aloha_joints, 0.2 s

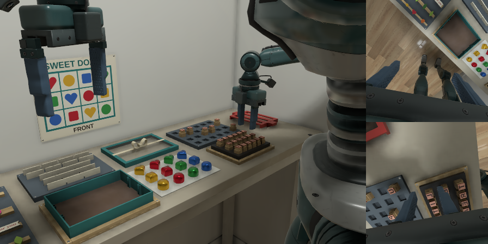R joints -46 52 27 113 56 -78 -51, 224 -478 63, 1 0 -100, -81 59 -1, 44. L joints 88 47 -83 120 -89 95 -107, 384 162 295, 0 0 -100, 0 -100 0, 110. Torso joints 507. Base. Camera 91 515 398, 32 -89 -32, -94 -34 -1
[1.529, 0.819, -1.450, 2.090, -1.550, 1.663, -1.871, 1.00, -0.802, 0.904, 0.463, 1.975, 0.971, -1.364, -0.887, 0.40, 0.507, 0.000, 0.000, 0.000]

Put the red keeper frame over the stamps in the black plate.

[1.529, 0.819, -1.450, 2.090, -1.550, 1.663, -1.871, 1.00, -0.813, 0.865, 0.520, 1.941, 0.975, -1.378, -0.815, 0.40, 0.507, 0.000, 0.000, 0.000]
